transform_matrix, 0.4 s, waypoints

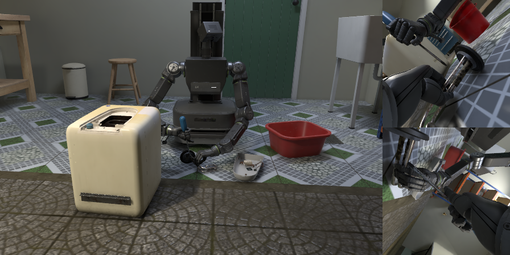R 554 -81 189, 81 55 -19, -55 83 7, 0, tips 53 82 65, 19 39 46, 5 26 53, -9 23 52, -24 35 62. L 514 -41 28, 20 -48 -85, -22 83 -52, 0, tips 14 -32 103, 18 -47 105, 4 -42 104, -10 -39 102, -23 -45 91. Base. Camera 2111 3 779, -95 -5 -31, -5 100 0
right matrix: -0.196 -0.550 0.811 0.554 -0.052 0.832 0.552 -0.081 -0.979 0.066 -0.192 0.189; gripper: 0.000; thumb: 0.053 0.082 0.065; index: 0.019 0.039 0.046; middle: 0.005 0.026 0.053; ring: -0.009 0.023 0.052; little: -0.024 0.035 0.062
left matrix: -0.955 -0.215 0.202 0.514 -0.288 0.828 -0.481 -0.041 -0.064 -0.517 -0.853 0.028; gripper: 0.000; thumb: 0.014 -0.032 0.103; index: 0.018 -0.047 0.105; middle: 0.004 -0.042 0.104; ring: -0.010 -0.039 0.102; little: -0.023 -0.045 0.091
base: 0.000 0.000 0.000

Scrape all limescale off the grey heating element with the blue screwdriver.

right matrix: -0.150 -0.581 0.800 0.550 -0.036 0.812 0.583 -0.078 -0.988 0.058 -0.143 0.190; thumb: 0.054 0.081 0.067; index: 0.019 0.041 0.046; middle: 0.004 0.028 0.049; ring: -0.010 0.025 0.048; little: -0.024 0.035 0.059
left matrix: -0.955 -0.211 0.206 0.512 -0.287 0.828 -0.482 -0.040 -0.069 -0.520 -0.851 0.023; thumb: 0.013 -0.068 0.082; index: 0.016 -0.023 0.092; middle: 0.005 -0.024 0.091; ring: -0.009 -0.033 0.099; little: -0.021 -0.042 0.091
